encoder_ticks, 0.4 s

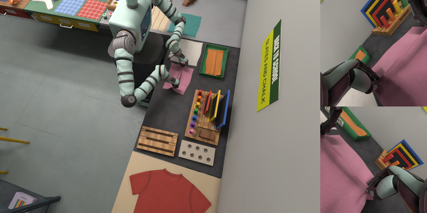R joints 27 68 -55 138 41 -89 107, 358 -230 42, 0 0 -100, 100 -2 0, 0, tips 14 32 103, 18 42 103, 3 38 105. L joints 47 16 -68 113 52 -126 124, 370 -37 41, -1 0 -100, -100 7 1, 0, tips 14 -33 103, 17 -45 105, 3 -46 104. Torso joints 264. Base. Camera 467 -766 1049, -16 32 -93, 96 29 -6
2360,2827,1418,3622,2520,1032,3260,0,14,32,103,18,42,103,3,38,105,2586,2230,1275,3330,2640,620,3455,0,14,-33,103,17,-45,105,3,-46,104,264,0,0,2048

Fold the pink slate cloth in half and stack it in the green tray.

2385,2838,1437,3630,2569,1017,3257,0,18,65,84,16,23,92,5,25,96,2584,2215,1310,3337,2676,562,3470,0,14,-40,100,17,-36,102,4,-45,103,264,0,0,2048
